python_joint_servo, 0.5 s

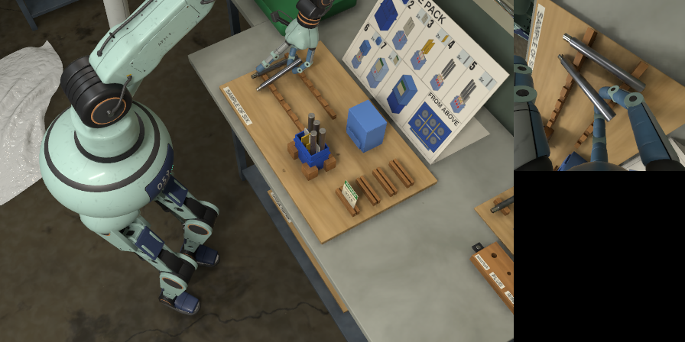R joints -53 51 80 -4 65 9, 280 418 860, -23 -25 -94, 64 69 -34, 70, tips 0 -105 134, 8 4 146, -13 8 147. Torso joints 286. Base. Camera 619 -594 2067, -22 47 -86, 94 34 -6
arm.servo_j([-0.926, 0.889, 1.395, -0.069, 1.127, 0.152])
arm.gripper.move(0.070)
arm.move_thumb(0.000, -0.105, 0.134)
arm.move_index(0.008, 0.004, 0.146)
arm.move_middle(-0.013, 0.008, 0.147)
torso.move(0.286)
base.move(0.000, 0.000, 0.000)

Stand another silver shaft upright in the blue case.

arm.servo_j([-0.928, 0.874, 1.378, -0.065, 1.184, 0.151])
arm.gripper.move(0.050)
arm.move_thumb(0.000, -0.070, 0.147)
arm.move_index(0.009, 0.005, 0.146)
arm.move_middle(-0.009, 0.005, 0.146)
